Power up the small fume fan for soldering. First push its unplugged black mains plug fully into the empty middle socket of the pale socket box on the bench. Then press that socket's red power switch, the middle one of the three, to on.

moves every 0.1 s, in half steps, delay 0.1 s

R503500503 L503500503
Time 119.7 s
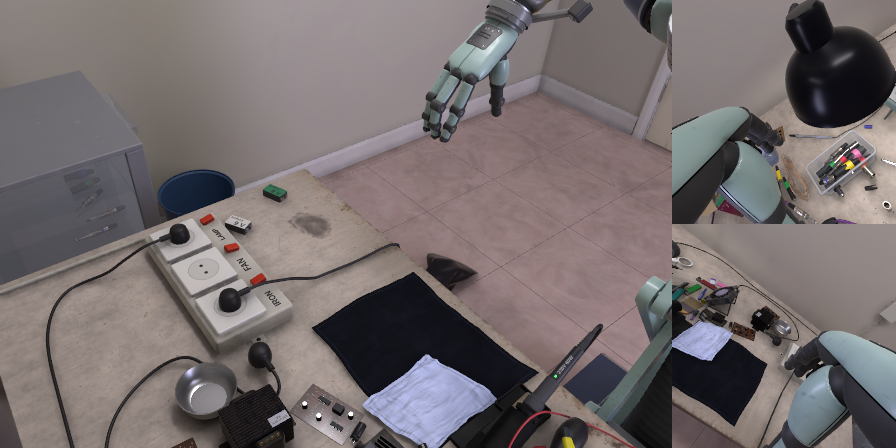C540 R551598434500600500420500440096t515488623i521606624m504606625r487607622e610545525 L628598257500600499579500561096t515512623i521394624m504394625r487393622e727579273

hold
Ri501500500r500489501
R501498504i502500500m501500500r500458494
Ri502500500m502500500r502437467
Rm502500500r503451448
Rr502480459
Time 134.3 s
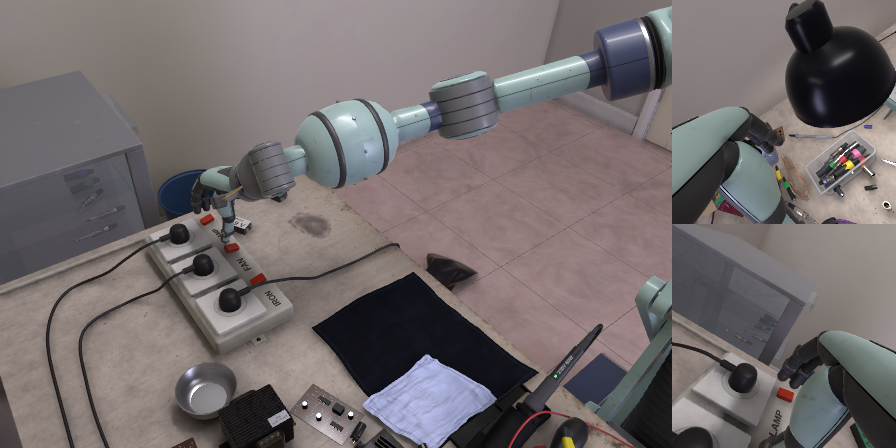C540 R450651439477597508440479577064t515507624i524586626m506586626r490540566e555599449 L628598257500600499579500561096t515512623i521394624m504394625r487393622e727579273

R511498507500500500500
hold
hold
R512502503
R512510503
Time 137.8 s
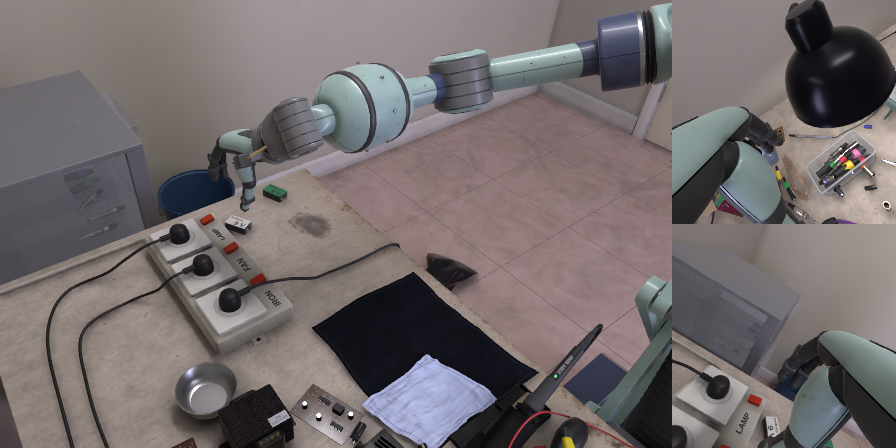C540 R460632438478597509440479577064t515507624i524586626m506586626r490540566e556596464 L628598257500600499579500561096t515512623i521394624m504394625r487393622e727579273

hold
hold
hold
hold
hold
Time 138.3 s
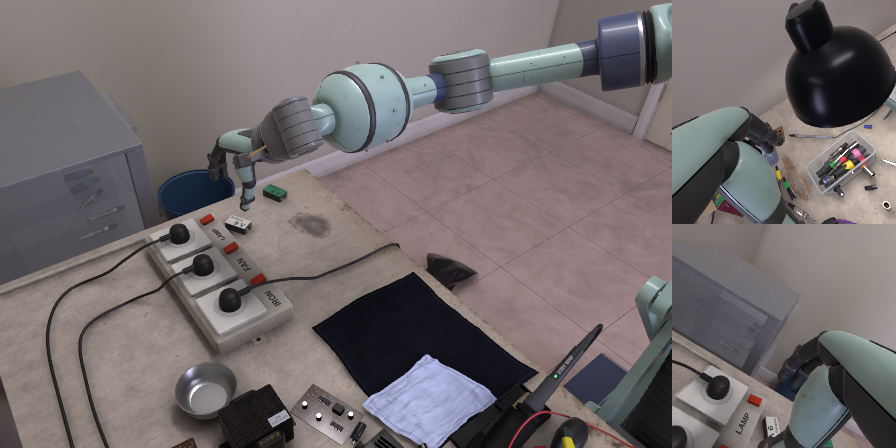C540 R460632438478597509440479577064t515507624i524586626m506586626r490540566e556596464 L628598257500600499579500561096t515512623i521394624m504394625r487393622e728579273

hold
hold
hold
hold
hold
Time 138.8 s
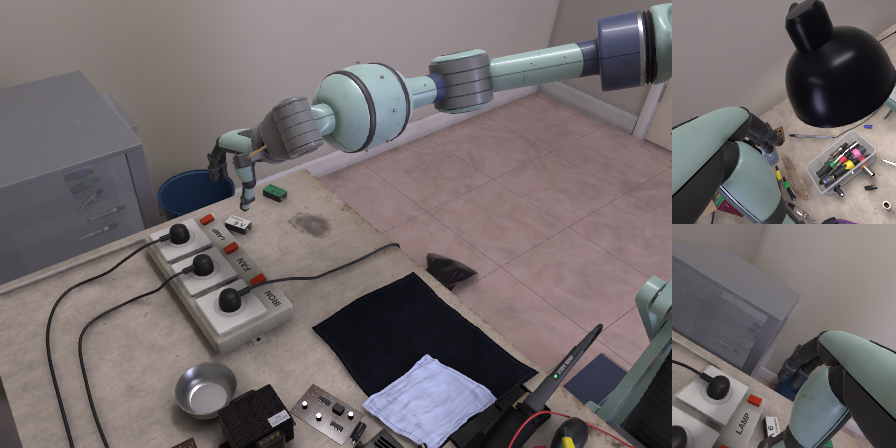C540 R460632438478597509440479577064t515507624i524586626m506586626r490540566e556596464 L628598257500600499579500561096t515512623i521394624m504394625r487393622e728579273

hold
hold
hold
hold
hold
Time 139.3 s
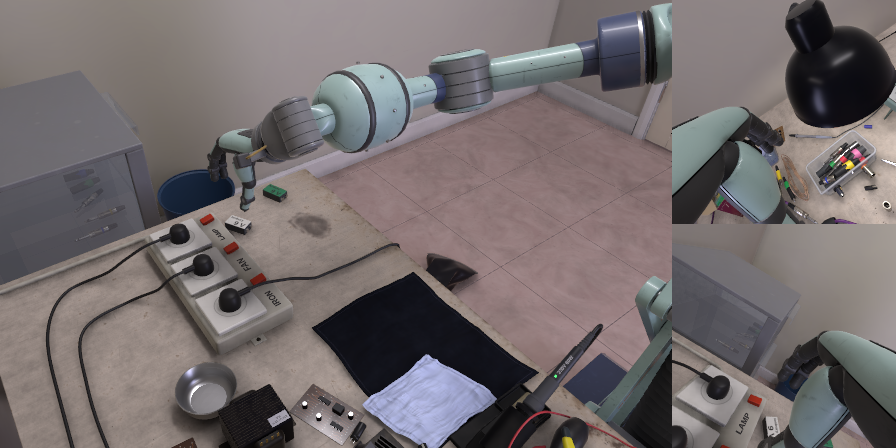C540 R460632438478597509440479577064t515507624i524586626m506586626r490540566e556596464 L628598257500600499579500561096t515512623i521394624m504394625r487393622e728579273

hold
hold
hold
hold
hold
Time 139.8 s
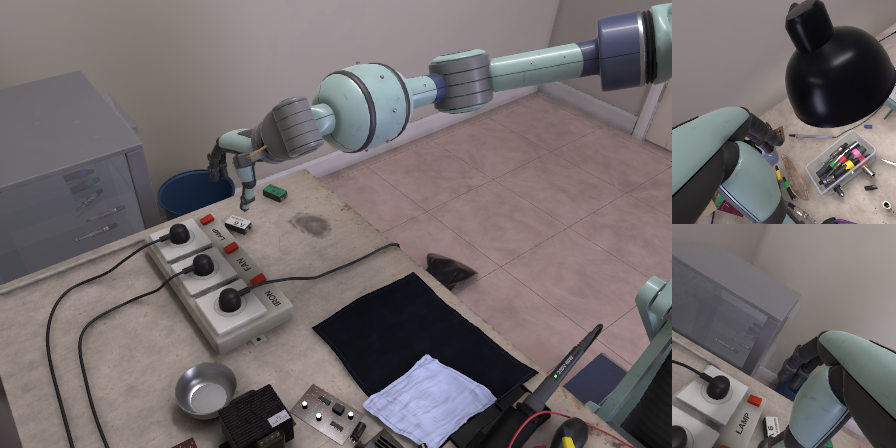C540 R460632438478597509440479577064t515507624i524586626m506586626r490540566e556596464 L628598257500600499579500561096t515512623i521394624m504394625r487393622e727579273

hold
hold
hold
hold
hold
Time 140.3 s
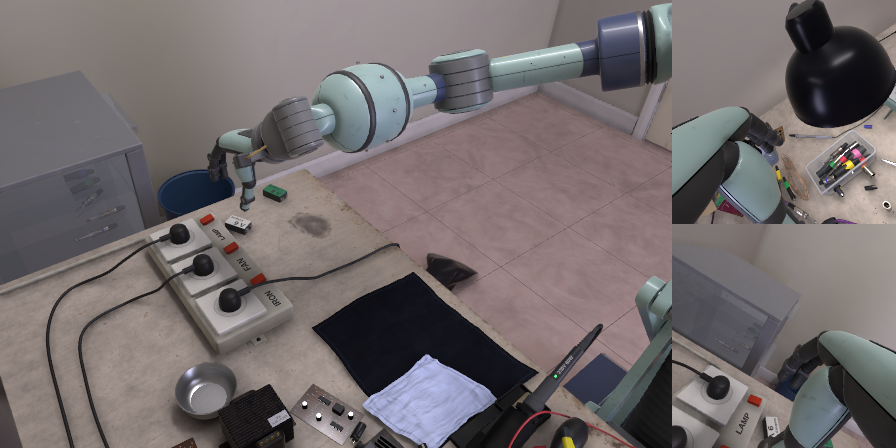C540 R460632438478597509440479577064t515507624i524586626m506586626r490540566e556596464 L628598257500600499579500561096t515512623i521394624m504394625r487393622e727579273

hold
hold
hold
hold
hold
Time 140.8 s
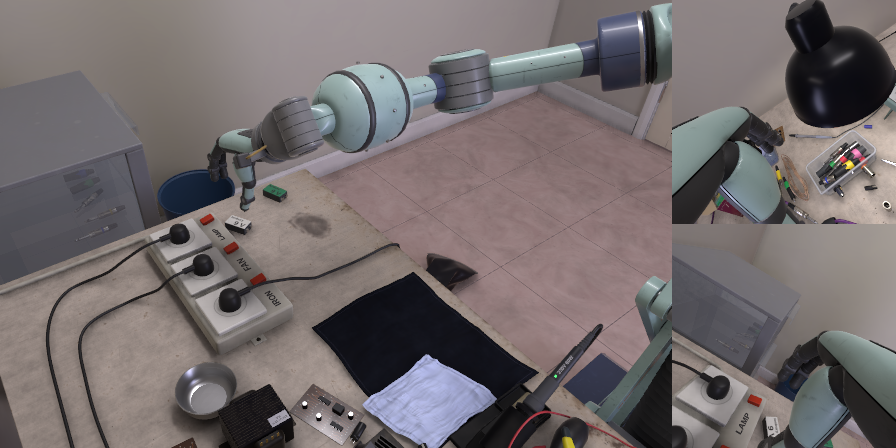C540 R460632438478597509440479577064t515507624i524586626m506586626r490540566e556596464 L628598257500600499579500561096t515512623i521394624m504394625r487393622e727579273

done
